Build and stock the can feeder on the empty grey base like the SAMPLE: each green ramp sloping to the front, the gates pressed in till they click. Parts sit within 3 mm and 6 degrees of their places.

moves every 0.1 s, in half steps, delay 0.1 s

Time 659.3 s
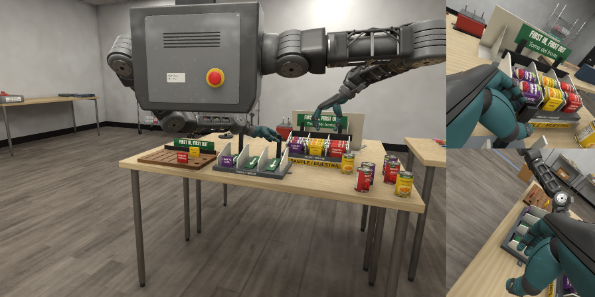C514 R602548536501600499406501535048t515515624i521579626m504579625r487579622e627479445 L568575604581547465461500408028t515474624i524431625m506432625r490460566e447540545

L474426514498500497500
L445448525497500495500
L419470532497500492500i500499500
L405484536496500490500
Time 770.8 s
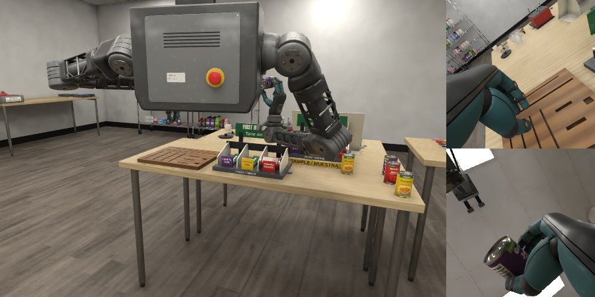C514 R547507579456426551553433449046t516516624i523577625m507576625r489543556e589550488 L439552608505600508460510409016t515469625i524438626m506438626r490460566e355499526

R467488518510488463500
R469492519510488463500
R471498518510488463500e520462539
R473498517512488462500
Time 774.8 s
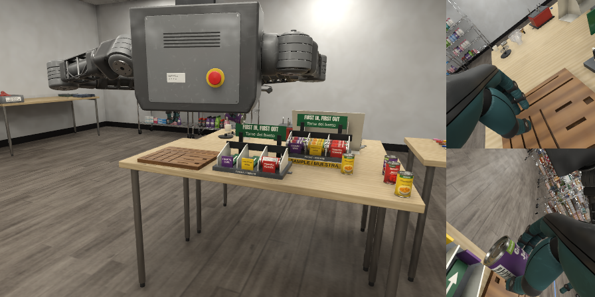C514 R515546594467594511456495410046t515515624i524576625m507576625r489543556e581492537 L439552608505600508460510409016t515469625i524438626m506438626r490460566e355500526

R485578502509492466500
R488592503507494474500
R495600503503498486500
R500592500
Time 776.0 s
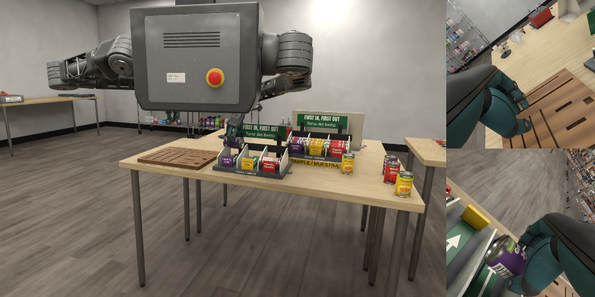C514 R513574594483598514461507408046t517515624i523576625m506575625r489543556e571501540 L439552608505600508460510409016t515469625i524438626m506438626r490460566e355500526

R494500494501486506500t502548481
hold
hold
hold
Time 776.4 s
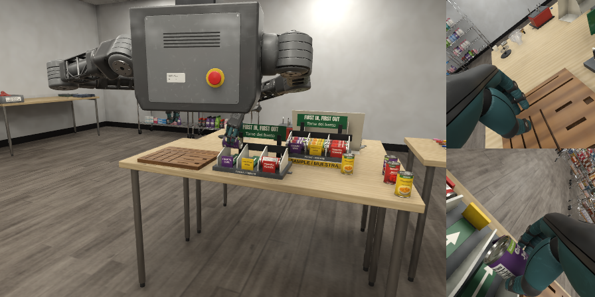C514 R512575594480597514467506406046t516515624i523576625m506575626r489543556e570501540 L439552608505600508460510409016t515469625i524438626m506438626r490460566e355500526

R500510500500502500500
R502524499500504500500
R502538499
R500544500
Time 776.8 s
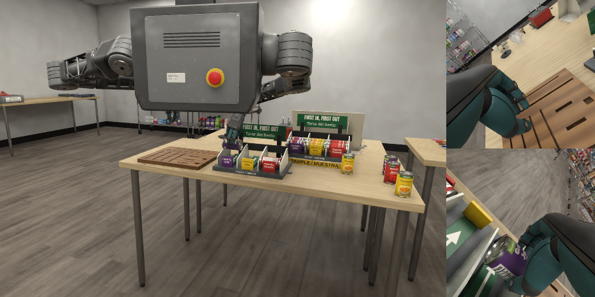C514 R513578593480597514465506407046t516515624i523576625m506576626r489543556e570502540 L439552608505600508460510409016t515469625i524438626m506438626r490460566e355500526

R498548501
R500546500
R503538501
R501530502t503548481
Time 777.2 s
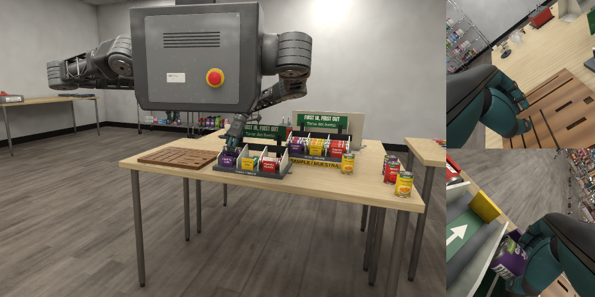C514 R513587593480597514465506407046t516515624i523576625m506576626r489543556e567507539 L439552608505600508460510409016t515469625i524438626m506438626r490460566e355500526

R498516501
hold
hold
hold
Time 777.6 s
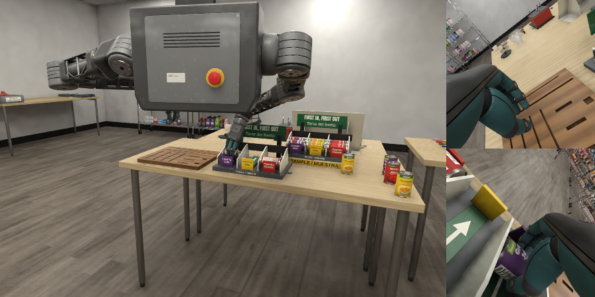C514 R512590593480597514465506407046t514515624i523576625m506576626r489543556e565509539 L439552608505600508460510409016t515469625i524438626m506438626r490460566e355500526

R501498502
R501500502t501526495i499487498m500488497
Rt501500500i500499500m500499500
Rt500498500i500502500m500502500
Rt500497500i500504500m500504500
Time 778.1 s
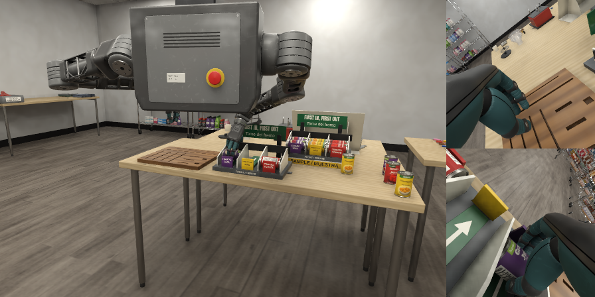C514 R513590594480597514465506407049t515513624i523577626m506576626r489543556e565509539 L439552608505600508460510409016t515469625i524438626m506438626r490460566e355500526

Rt500492499i500510500m500509500r500499502
Rt500494500r501498506
Rt500498500i500503500m500503499r501497507
Rt500502500i500498500r500499506
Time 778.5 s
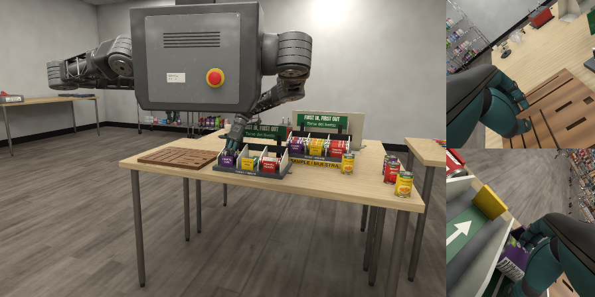C514 R513590594480597514465506407064t515506624i523586626m506585626r490541560e565509539 L439552608505600508460510409016t515469625i524438626m506438626r490460566e355499526

Rt500503500r500500504
Rt500503500
R500480500r500500502
R500446500
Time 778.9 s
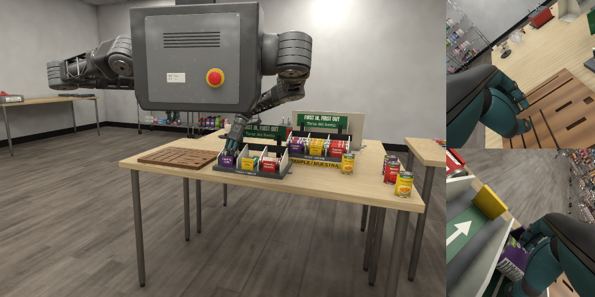C514 R513590594480597514465506407060t515509624i523584626m506584625r490541565e565509539 L439552608505600508460510409016t515469625i524438626m506438626r490460566e355500526

R516426492500500496500t500494500i501506500m501506500
R544434480499496487500
R573458466500492477500
R592480459499490472500
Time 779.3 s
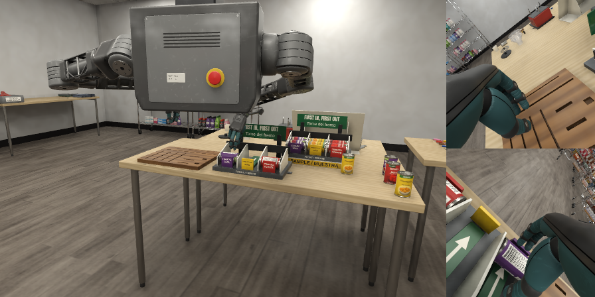C514 R518578591485598514467508406069t515505624i524589626m507589625r490540566e573502539 L439552608505600508460510409016t515469625i524438626m506438626r490460566e355499526

R602494455499490468500
R603500454499490468500
R601500454499490468500e550462478
R601500454497490469500e544464480
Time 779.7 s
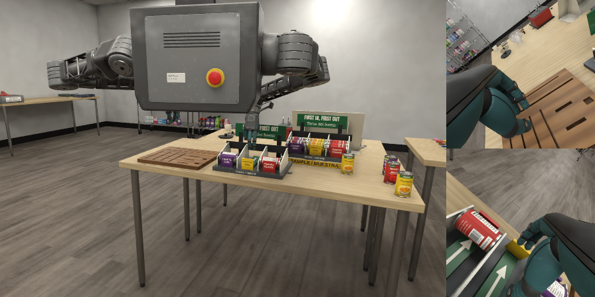C514 R539576582505599514476515404071t515504624i524590626m507590625r490540566e585495535 L439552608505600508460510409016t515469625i524438626m506438626r490460566e355499526

R602500455498490466500e543470475
R602502455498490466500e542480473
R602500455499490468500e541480472
R603500457499490468500e540476470
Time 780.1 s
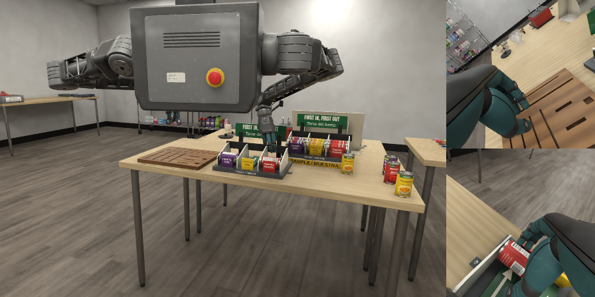C514 R560576573526595514487518403071t515504624i524590626m507590625r490540566e594489530 L439552608505600508460510409016t515469625i524438626m506438626r490460566e355499526

R604500459499490468500
R604502459498490466500
R605498460499490468500
R606500462499490468500
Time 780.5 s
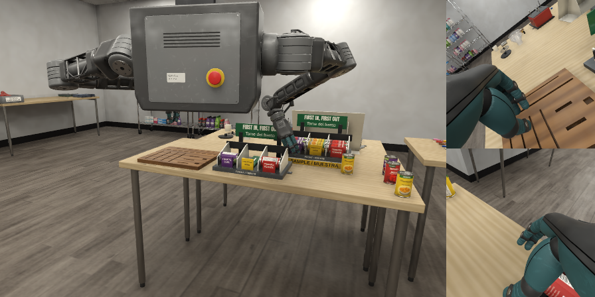C514 R584576564548586517499519402071t515504624i524590626m507590625r490540566e604485522 L439552608505600508460510409016t515469625i524438626m506438626r490460566e355499526

R607502464499490468500
R607502464499490468500
R608502465500490467500
R609502467500490467500e531508466
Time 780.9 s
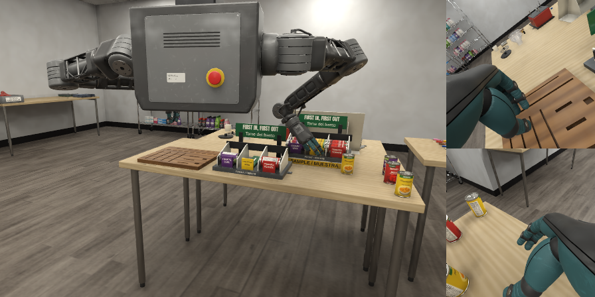C514 R603576557562576520509518402071t515504624i524590626m507590625r490540566e608484518 L439552608505600508460510409016t515469625i524438626m506438626r490460566e355499526

R609504467499490468500e530512465
R607504468499490468500e532524457 Le499502498
R610502472499490468500e528524459 Le497494499
R610502472499490468500e528530454
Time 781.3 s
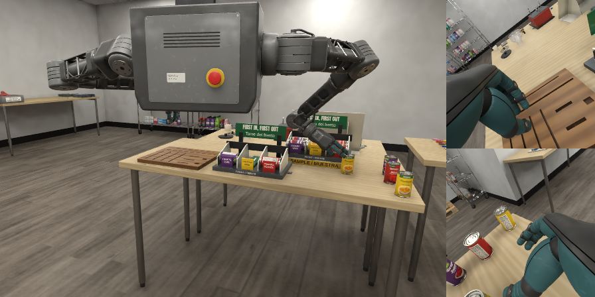C514 R626576551576560525520515403071t515504624i524590626m507590625r490540566e614486510 L439552608505600508460510409016t515469625i524438626m506438626r490460566e355500526

R610502472499490468500e525530456
R610504472500490467500e524530452
R611504470500488467500
R611502470500488467500e516524462
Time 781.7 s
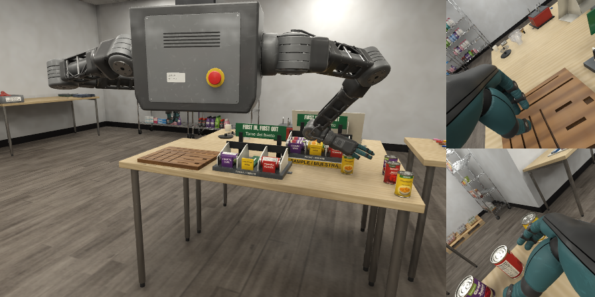C514 R651576545586540531530508405071t515504624i524590626m507590625r490540566e621493499 L439552608505600508460510409016t515469625i524438626m506438626r490460566e355499526

R606502474500490469500e511522469
R597506475499492472500e504522483
R575512481499492479500
R544522491501494487500
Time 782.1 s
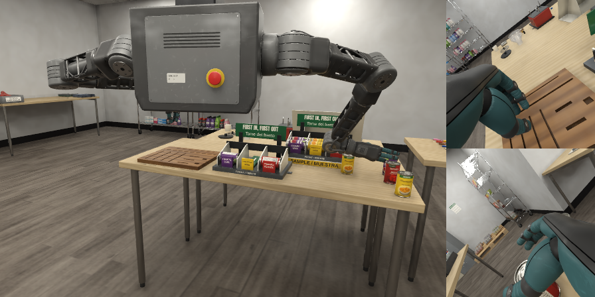C514 R669575541590525536536501407071t515504624i524590626m507590625r490540566e622496495 L439552608505600508460510409016t515469625i524438626m506438626r490460566e355499526

R518526498501498494500
R504516500
hold
hold
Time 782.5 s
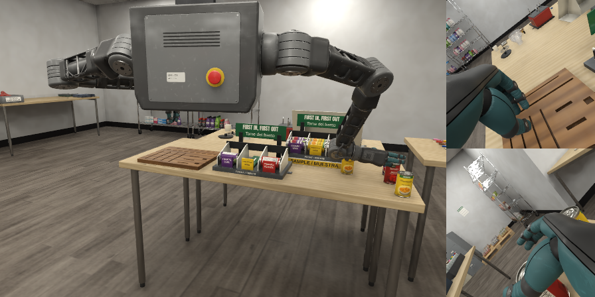C514 R673579540590521537538500407071t515504624i524590626m507590625r490540566e620499497 L439552608505600508460510409016t515469625i524438626m506438626r490460566e355499526

R499522498
R497546499
R497560499
R498558501
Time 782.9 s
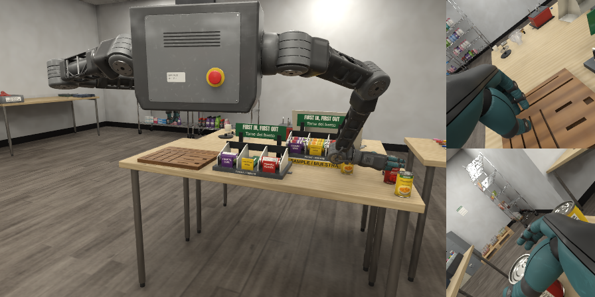C514 R673585540591521537538500407071t515504624i524590626m507590625r490540566e619502499 L439552608505600508460510409016t515469625i524438626m506438626r490460566e355499526

R500556500
R497552499
R497534499
hold
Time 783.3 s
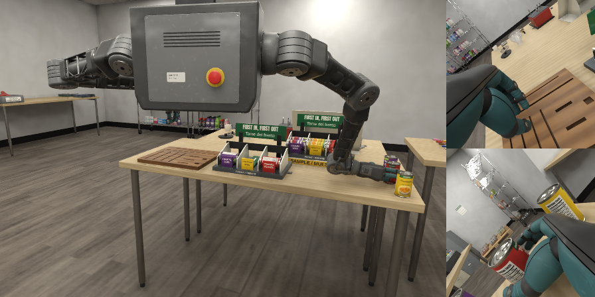C514 R673595540591521537538500407071t515504624i524590626m507590625r490540566e614511503 L439552608505600508460510409016t515469625i524438626m506438626r490460566e355499526

hold
Rt500506500i500496500m500495500
hold
Rt500506500i500496500m500495500
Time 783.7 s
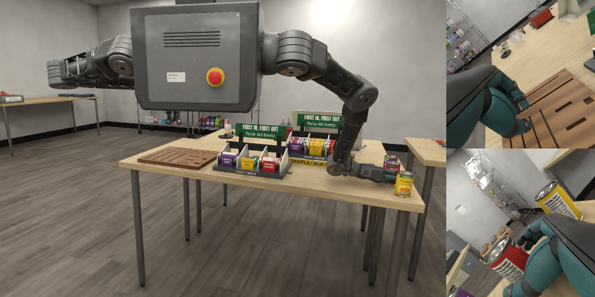C514 R673596540590521537538500407066t515507624i524588626m507587625r490540566e613513503 L439552608505600508460510409016t515469625i524438626m506438626r490460566e355499526

Rt500505500i500496500m500495500
Rt500505500i500496500m500495500
Rt500504500i500496500m500495500
Rt500504500i500495500m500495500
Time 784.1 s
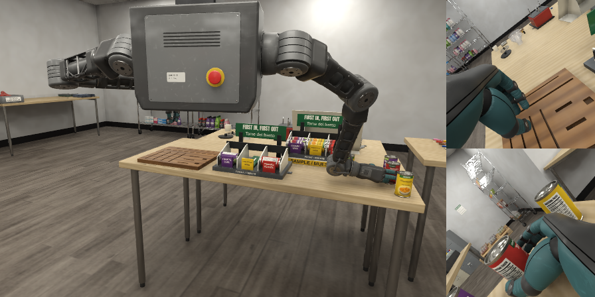C514 R673596540590521537538500407052t515514624i524582626m507580625r490540566e613513503 L439552608505600508460510409016t515469625i524438626m506438626r490460566e355499526

Rt500504500i500495500m500495500
Rt500499500i500495500m500501500
Rt500501500i500499500m500499500
Rt501519497i499492499m499491498r500500498
Rt503537490i498483497m499482495r500500497
